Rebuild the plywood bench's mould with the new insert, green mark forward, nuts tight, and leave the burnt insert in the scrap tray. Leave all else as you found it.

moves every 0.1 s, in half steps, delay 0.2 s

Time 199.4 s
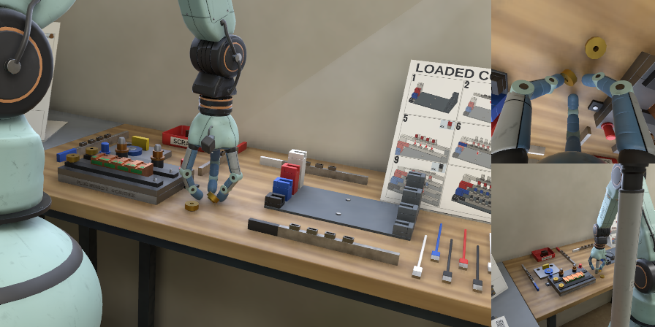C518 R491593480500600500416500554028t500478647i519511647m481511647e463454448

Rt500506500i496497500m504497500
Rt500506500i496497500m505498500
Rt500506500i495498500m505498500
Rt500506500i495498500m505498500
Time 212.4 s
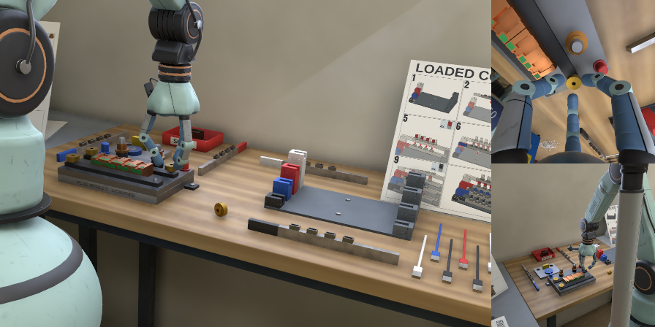C518 R472581489500600499597500526030t500477647i520511647m480511647e450447445

R500500500500382500500
R500500500500384500500
R500500500500384500500
R500500500500382500500
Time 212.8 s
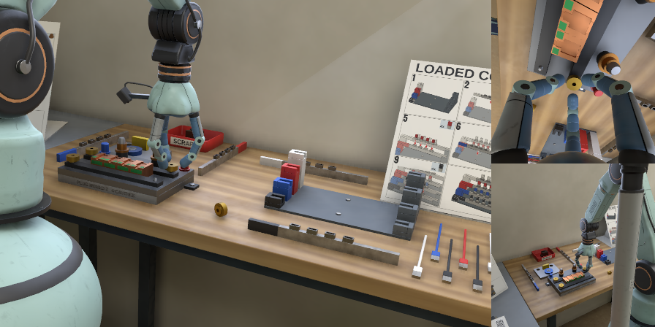C518 R472581489500600500541500591030t500477647i520511647m480511647e450447445

R500500500500380500500
R500500500500382500500
R500500500500384500500
R500500500500382500500
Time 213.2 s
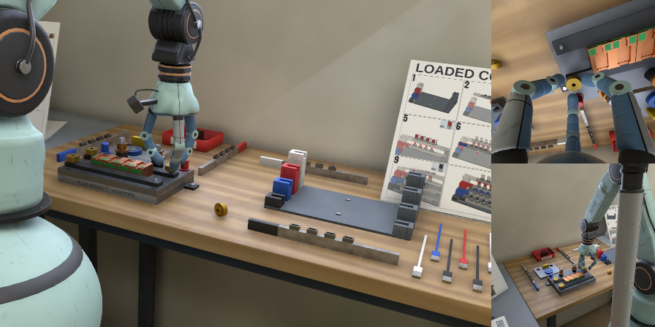C518 R472581489500600500455500589030t500477647i520511647m480511647e450447445

R500500500500382500500
R500500500500380500500
R500502500502380499500
R500506500502382499500
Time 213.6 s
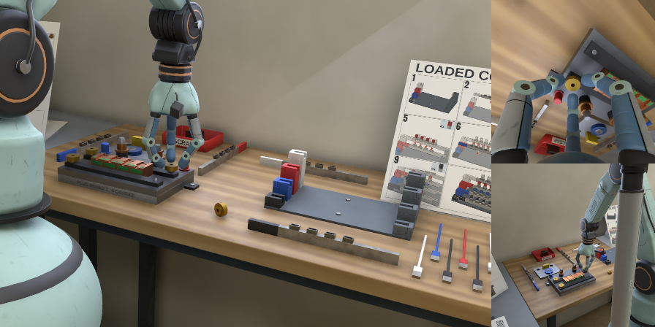C518 R472581489500600499402500522030t500477647i520511647m480511647e450447445

R500510500499384498500
R500514500499390498500
R500510500500432500500
hold
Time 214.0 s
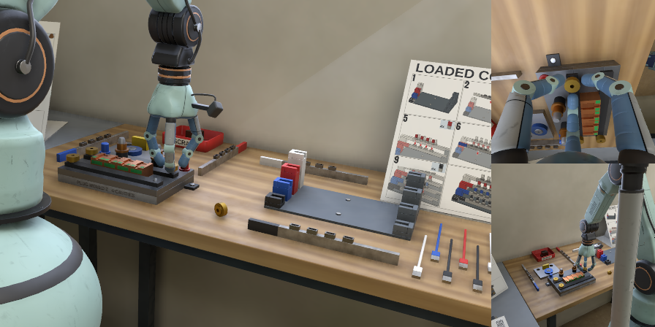C518 R472583489500600499421500439030t500477647i520511647m480511647e450448446

R500500500500496500500
hold
Rt500506500i495498500m505498500
R500500500500502500500
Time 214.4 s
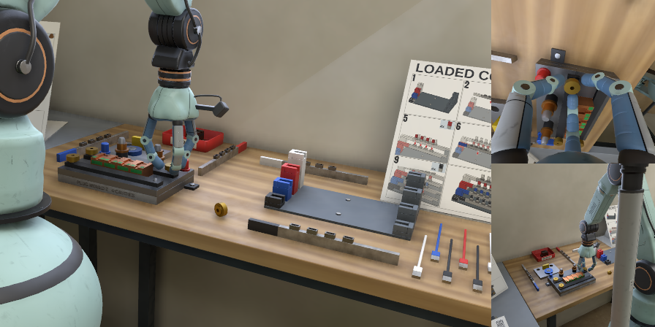C518 R472584489500600499435500424030t500477647i520511647m480511647e450448446

R500500500500506500500t500506500i495497500m505498500
R500500500500510500500t500501499i495497500
R499500498500518500500t500504498i499499499m502499499
R499500498500544500500t500510496i491495495m509494495
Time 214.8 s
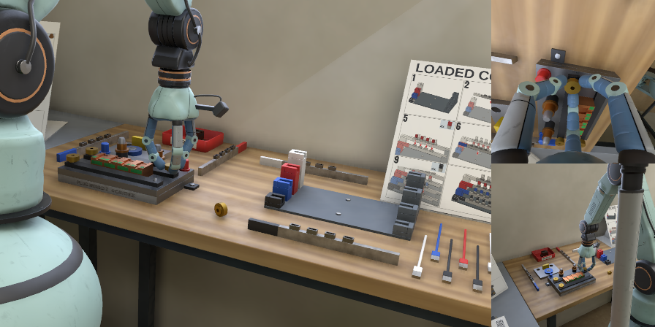C518 R472584489500600499433500426022t500481648i516509647m483510647e450448446

R500500500500572500500t500516493i485492491m516490491
R500500500500594500500t500518492i481490489m519488489
R499500498500606500500t500518491i480489488m520487488
R499498498500608500500m520487487
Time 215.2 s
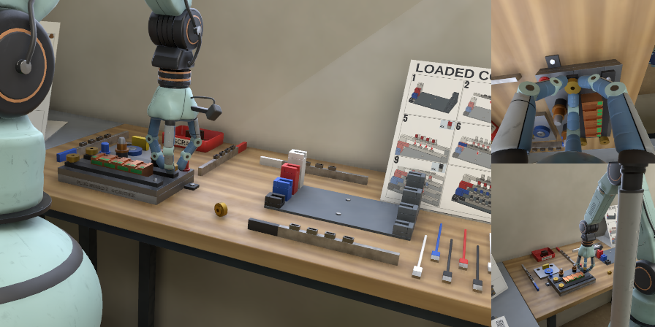C518 R472584489500600499409500458019t500483647i515508646m485510647e450448446

R500498500500610500500
R500500500500612500500
R500500500500610500500
R500498500500608500500
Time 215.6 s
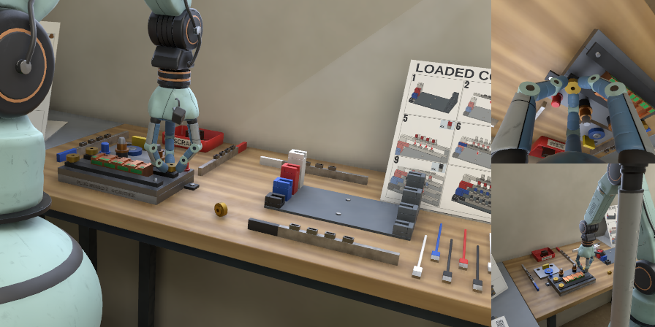C518 R472584489500600499408501538018t500483647i514509646m485510647e450448446

R500498500501610502500
R502500499501612502500
R502500499500610500500
R500498500500610500500
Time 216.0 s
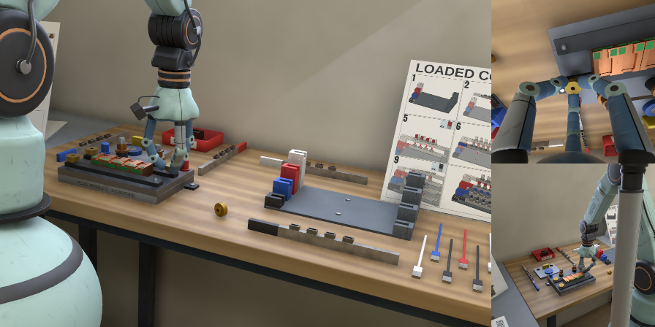C518 R472584489500600500465500594018t500483647i514509646m485510646e450448447

R500498500500610500500m519485488
R501500497500610500500
R501500497500608500500
R501498497500610500500
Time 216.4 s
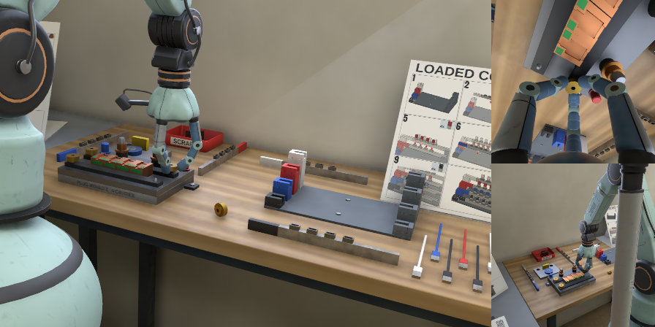C518 R472584490500600500546500589018t500483647i515509646m485510646e450448447

R501500497500612500500
R501500497500610500500
R501498497500610500500i479490487
R501500497500612500500
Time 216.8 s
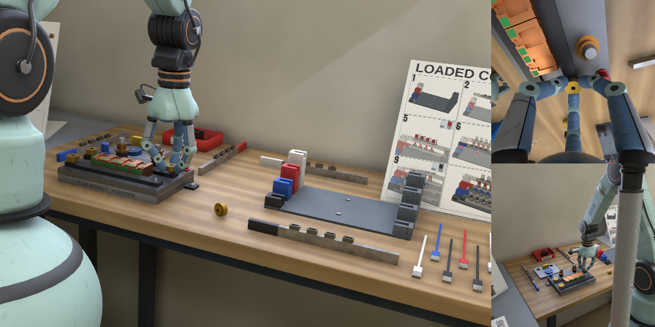C518 R472584490500600500596500527018t500483647i515508646m486510646e450448447

R501500497500610500500
R501500497500610500500
R501500497500610500500
R499500498500610500500
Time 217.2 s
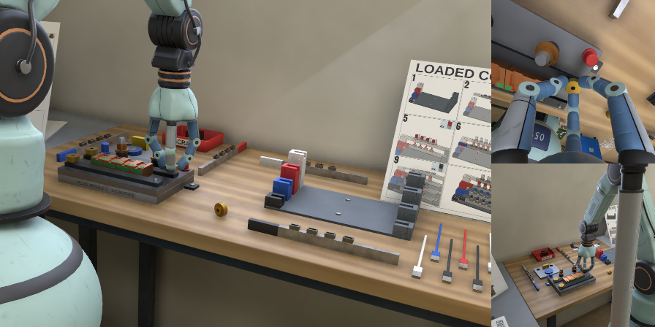C518 R472584490500600500585500447018t500483647i514509646m485509646e450448447

R499500498500608500500
R499500498500610500500
R499500498500604500500
R499500498500564500500
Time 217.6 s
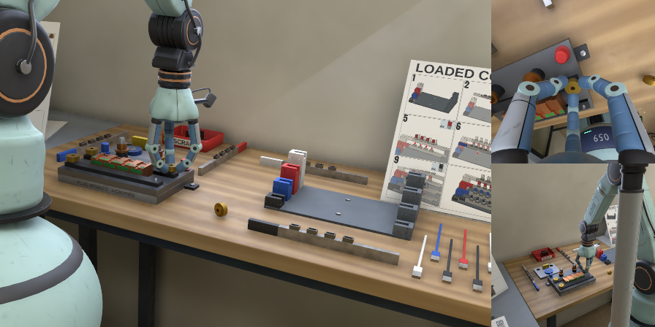C518 R472584490500600500518500402018t500483647i514509646m485509647e451448447

hold
R499498498500504500500
hold
Rt500513494i485492491m515489491
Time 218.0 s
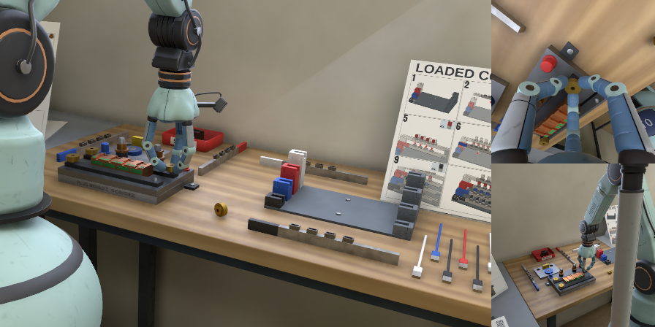C518 R472584490500600500479500402018t500483647i514509646m485509647e451448447

R499496498500494500500t500505498i495497497m505496497
R499492498500484500500t500499500i501501500m499501500
R499488498500446500500t500497500i502502500m497502500
R499484498500404500500t500496500i504502500m496503500
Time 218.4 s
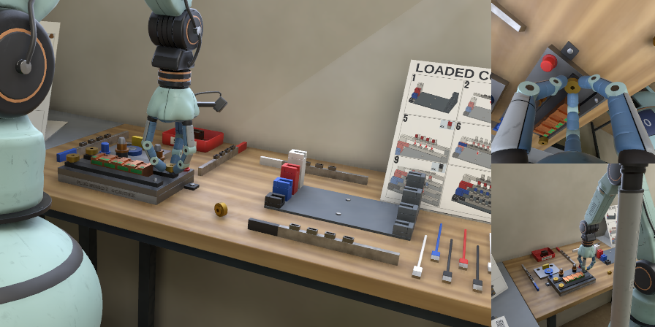C518 R472584489500600500482500402020t500482647i515509646m484509647e450448446

R500490500500384500500t500496499i504502500
R500498500500384500500t500498499i503501500
R500500500500384500500
R500500500502384499500
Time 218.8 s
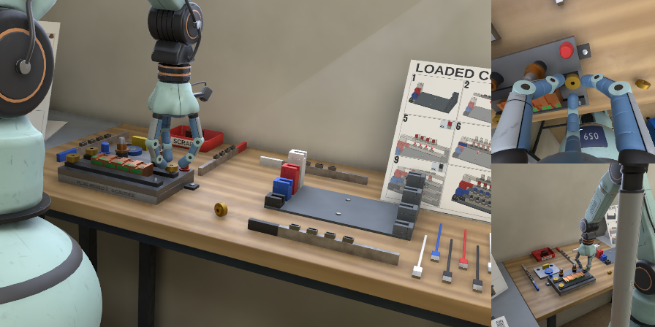C518 R472581489500600500550500413029t500477647i519511646m480511647e450447445

R500500500502382499500
R500500500500382500500
R501500502500382500500
R501500502500384500500
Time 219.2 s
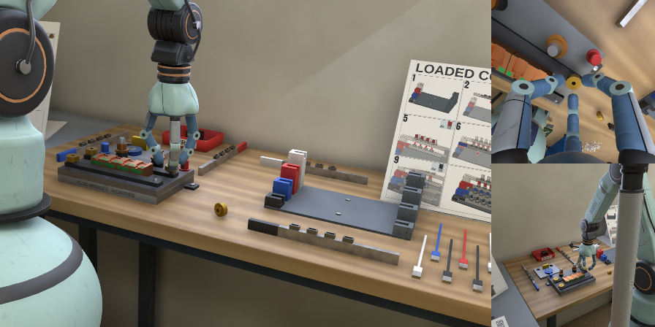C518 R472581489500600500599500484030t500477646i519511646m480512647e450447445

R500500500499384498500
R500500500499380498500
R500500500500382500500
R500500500500382500500
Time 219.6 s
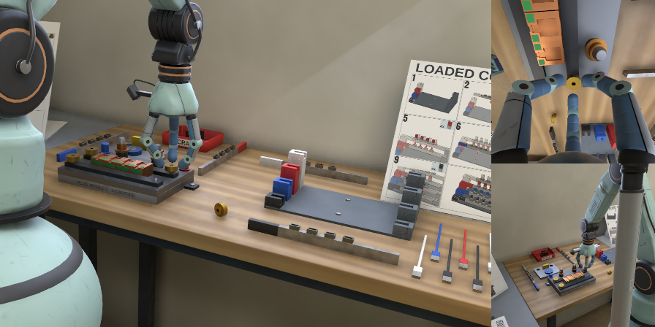C518 R472581489500600500576500566030t500477646i519511646m480512647e450447445

R500500500502382499500
R500500500502382499500
R500500500499384498500
R500500500499382498500
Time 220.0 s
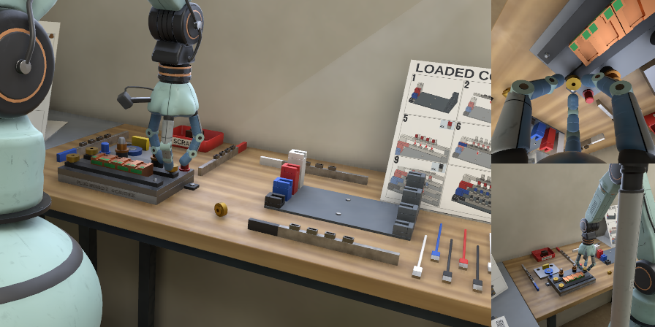C518 R472581489500600501497499600030t500477646i519511646m480512647e450447445

R500500500500382500500
R500500500500380500500
R500500500501380497500
R500500500501380497500
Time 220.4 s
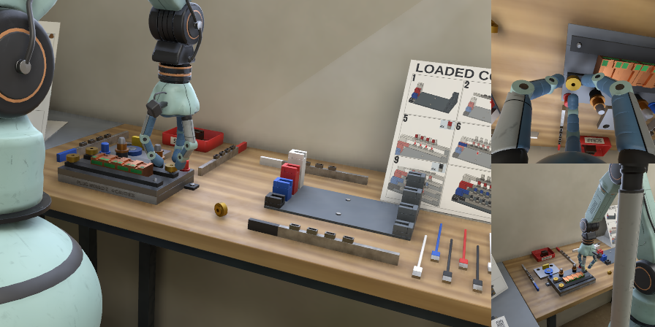C518 R472581489499600500421499561030t500477646i519511646m480512647e450447445

R500502500500386500500
R500506500500384500500
R500512500500382500500
R500514500501390497500
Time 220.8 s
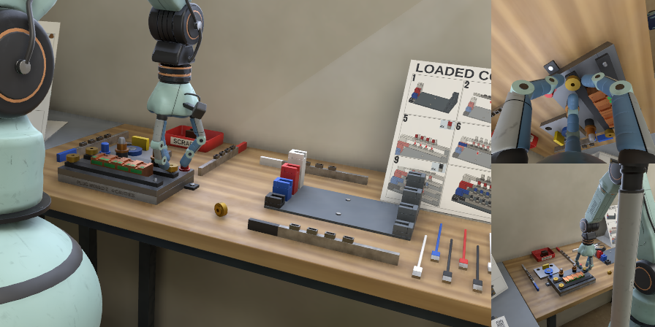C518 R472582489500600500403500477030t500477646i519511646m480512647e450447445

R500510500502430499500
R499502498500476500500
R499500498
Rm501501500
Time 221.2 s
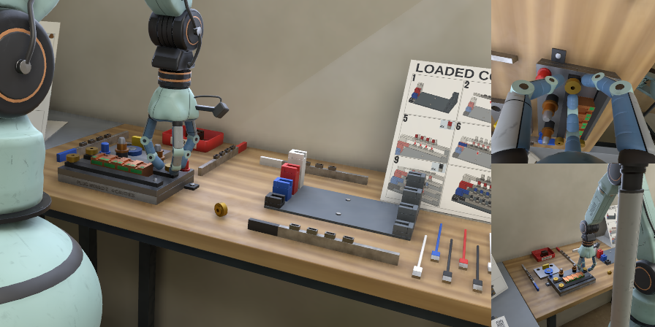C518 R472584489500600500436500423030t500477646i519511646m480511647e451448446

Rt500505500i496498500m505498500
R500500500500502500500
R500500500500504500500t500505500i496498500m505498500
R500500500500508500500t500499500i496497500m505497500
R500500500500518500500i496497500m500500499
